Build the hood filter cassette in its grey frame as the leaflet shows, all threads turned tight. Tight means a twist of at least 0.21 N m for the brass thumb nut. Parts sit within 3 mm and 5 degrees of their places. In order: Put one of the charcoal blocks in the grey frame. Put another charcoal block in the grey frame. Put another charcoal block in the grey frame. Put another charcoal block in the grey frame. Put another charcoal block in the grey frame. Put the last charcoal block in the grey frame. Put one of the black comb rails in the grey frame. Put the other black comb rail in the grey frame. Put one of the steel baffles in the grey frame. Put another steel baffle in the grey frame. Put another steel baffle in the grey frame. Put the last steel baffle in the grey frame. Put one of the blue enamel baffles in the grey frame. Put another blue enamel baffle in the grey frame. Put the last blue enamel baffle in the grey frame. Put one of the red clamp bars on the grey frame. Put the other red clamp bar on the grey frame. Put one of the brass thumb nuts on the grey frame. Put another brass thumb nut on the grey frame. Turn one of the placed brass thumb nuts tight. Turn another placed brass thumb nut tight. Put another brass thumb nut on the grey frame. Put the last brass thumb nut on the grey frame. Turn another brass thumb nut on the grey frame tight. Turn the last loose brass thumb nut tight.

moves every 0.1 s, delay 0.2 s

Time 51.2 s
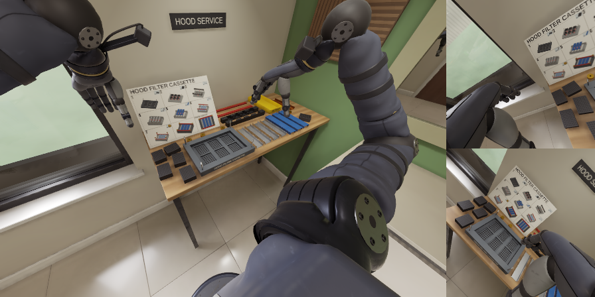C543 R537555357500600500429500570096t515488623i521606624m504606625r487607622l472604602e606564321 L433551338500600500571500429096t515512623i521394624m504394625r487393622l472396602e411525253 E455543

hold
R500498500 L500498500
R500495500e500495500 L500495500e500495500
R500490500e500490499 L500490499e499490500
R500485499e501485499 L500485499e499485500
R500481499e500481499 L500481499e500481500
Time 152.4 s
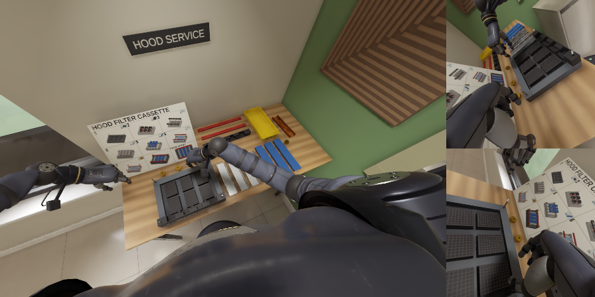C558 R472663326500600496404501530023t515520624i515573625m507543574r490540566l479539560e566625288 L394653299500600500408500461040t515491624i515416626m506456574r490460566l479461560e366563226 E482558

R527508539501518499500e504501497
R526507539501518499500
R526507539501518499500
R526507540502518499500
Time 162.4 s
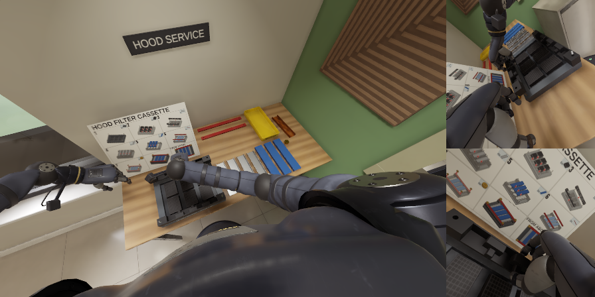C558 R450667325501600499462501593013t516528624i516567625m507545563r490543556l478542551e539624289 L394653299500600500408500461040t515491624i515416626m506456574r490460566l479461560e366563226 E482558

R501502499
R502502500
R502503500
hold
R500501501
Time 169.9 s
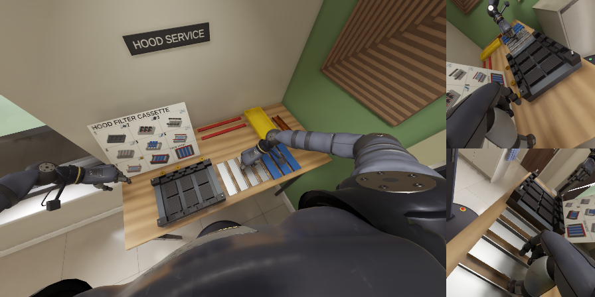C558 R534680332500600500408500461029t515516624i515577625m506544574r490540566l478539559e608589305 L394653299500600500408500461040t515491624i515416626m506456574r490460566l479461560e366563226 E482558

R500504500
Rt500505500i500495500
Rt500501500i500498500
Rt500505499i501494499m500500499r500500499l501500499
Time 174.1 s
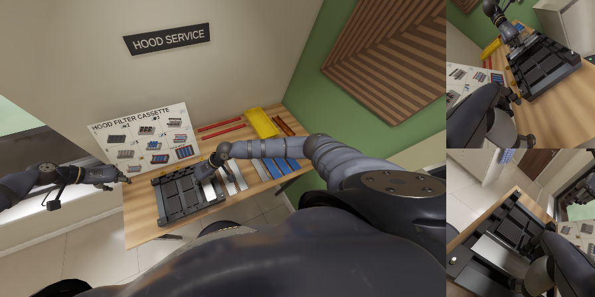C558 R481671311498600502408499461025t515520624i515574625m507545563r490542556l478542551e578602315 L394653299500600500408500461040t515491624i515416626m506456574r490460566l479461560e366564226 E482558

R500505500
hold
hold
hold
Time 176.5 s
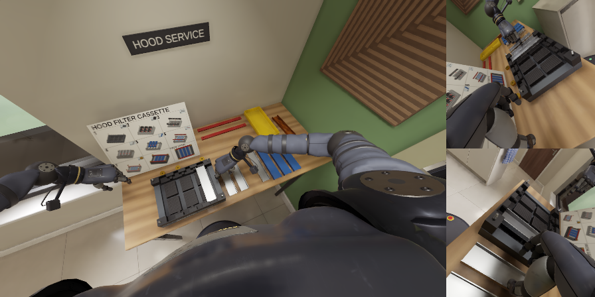C558 R504674320500600500408500461031t515515624i515578625m507544574r490540565l478539559e595595312 L393653299500600500408500461040t515491624i515416626m506456574r490460566l479461560e366563226 E482558

hold
R500503500t500503500i500497500
R500508500499500500500t500508500i500493500m500500498r500501498l500500498
R500513499t500503500i500498500m499500500r500501500l500499500
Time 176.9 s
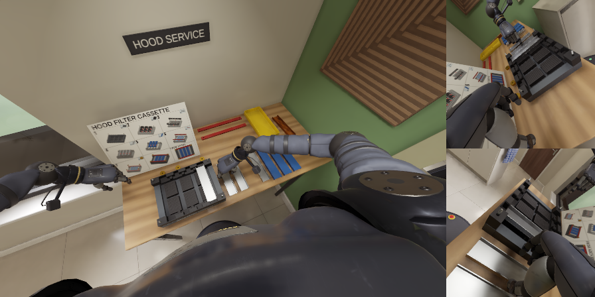C558 R506676321500600500408500461031t515515624i515578625m507544574r490540566l479539559e596595311 L394653299500600500408500461040t515491624i515416626m506456574r490460566l479461560e366563226 E482558

R499516499500501499500t500498500i500502500m500500501r500500501l500500501
R500513499t500496500l500500501
R500508499t500503500i500496500m500500501
R500504500t500501500i500496500
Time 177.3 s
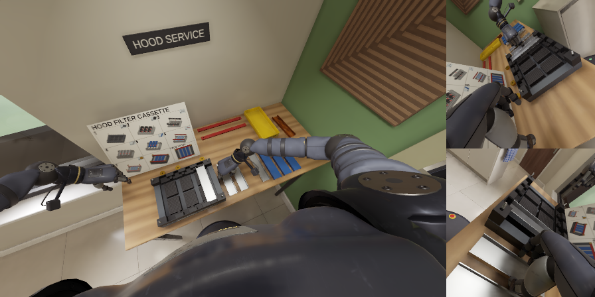C558 R506682320501600500408501461027t515518624i515576625m506544574r490540566l479539560e594597311 L394653299500600500408500461040t515491624i515416626m506456574r490460566l479461560e366563226 E482558

R500501500500501500500t500500501i500496500
Rt500503500i500498500
Rt501509499i501494499m500500498r500500498l500500498
Rt501514497i501490498m500500497r500500497l501500497
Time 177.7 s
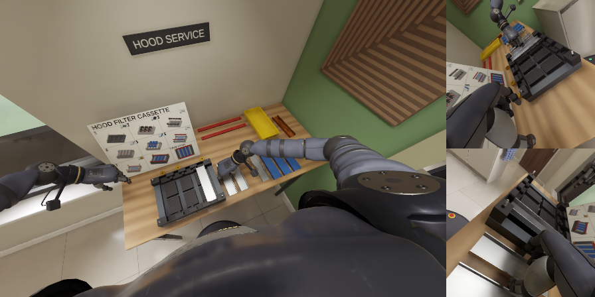C558 R506683320501600500408501462027t515517624i515574625m506544574r490540566l479539560e593598310 L394653299500600500408500461040t515491624i515416626m506456574r490460566l479461560e366563226 E482558

Rt501512498m500500497
R500499500t501512498i501488498m500500497r500500497l501501497
R500492500m500500497r500500497
R500482500m500500497l500500498
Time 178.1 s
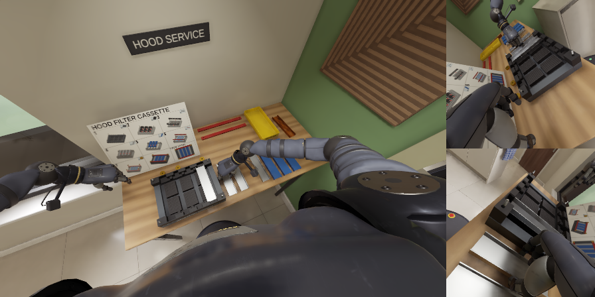C558 R506683320501600500407501462024t515520624i515574625m506544571r490540563l479539557e593598310 L394653299500600500408500461040t515491624i515416626m506456574r490460566l479461560e366563226 E482558

R500468500t500512498m500500497r500500497l500500498e510484506
R498457499e511479508
R494457497m500500497r500501497l500501498
R487463495
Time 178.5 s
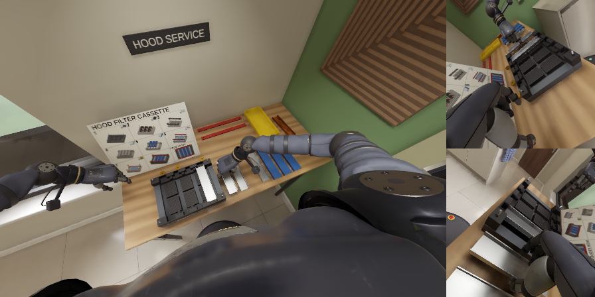C558 R506673320501600500407501462024t515520624i515574625m506544567r490540560l479540554e596595311 L394653299500600500408500461040t515491624i515416626m506456574r490460566l479461560e366563226 E482558

R477474492t501512498m500500497r500501498l500501498
R468483489500499501500
R460492485
R455498483501500501500m500501499r499501499l500501499
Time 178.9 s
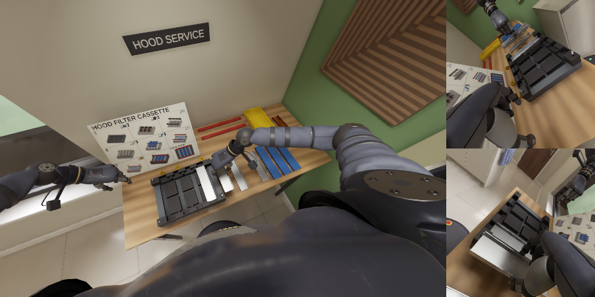C558 R498659317501600500408500462024t515520624i515574625m506544564r490541557l478541552e595590315 L394653299500600500408500461040t515491624i515416626m506456574r490460566l479461560e366563226 E482558

R453502482
R454503482
R461505484501499500500
R470508488
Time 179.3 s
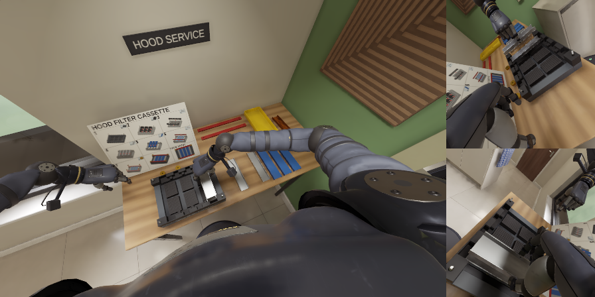C558 R481658311499600501408500462025t515520624i515574625m506545563r490542556l478542551e580597318 L394653299500600500408500461040t515491624i515416626m506456574r490460566l479461560e366563226 E482558

R481512493501500501500
R491515496r500501499
R498513498
R500509500e499500500
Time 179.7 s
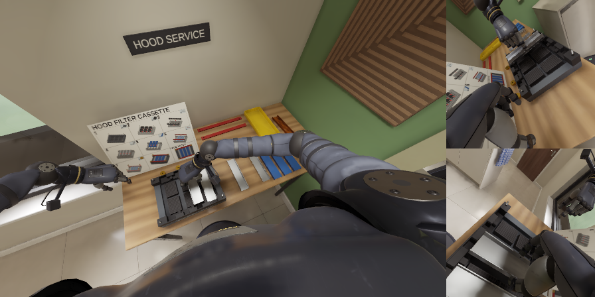C558 R468662306500600502408500461025t515520624i515574625m506545563r490542556l478542551e567602318 L394653299500600500408500461040t515491624i515416626m506456574r490460566l479461560e367563226 E482558

R500504500
hold
hold
hold
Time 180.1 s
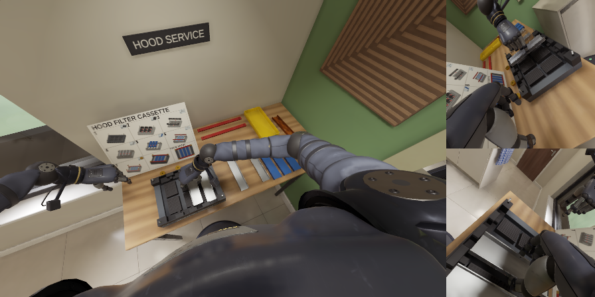C558 R466666305499600502408500461025t515520624i515574625m506545563r490543556l478542551e566603318 L394653299500600500408500461040t515491624i515416626m506456574r490460566l479461560e366563226 E482558

R501500500
R501502500501500501500
R501504499502500501500
R501506499
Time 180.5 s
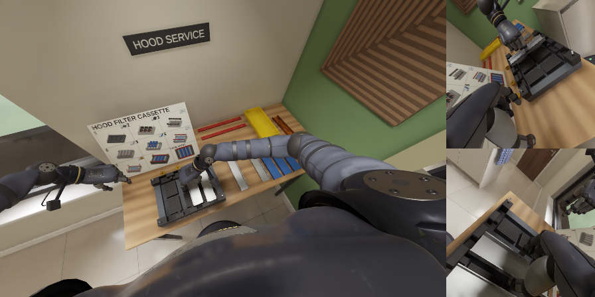C558 R467667305499600502408500461025t515520624i515574625m506545563r490543556l478542551e566603318 L394653299500600500408500461040t515491624i515416626m506456574r490460566l479461560e366563226 E482558

R501505499
R501503498
R500502499499500500500
R500503500498500499500
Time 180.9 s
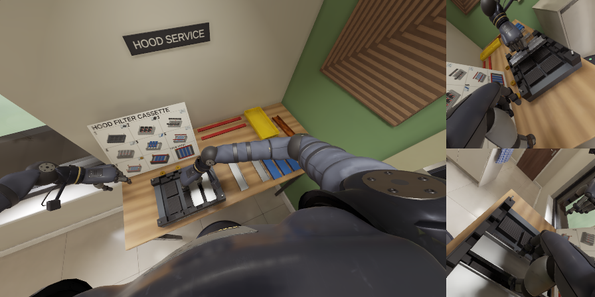C558 R467669305498600504408500461025t515520624i515574625m506545563r490543556l478542551e566604317 L394653299500600500408500461040t515491624i515416626m506456574r490460566l479461560e366563226 E482558

R499504501497500499500
R499505501497500499500
R500505501
R501506500
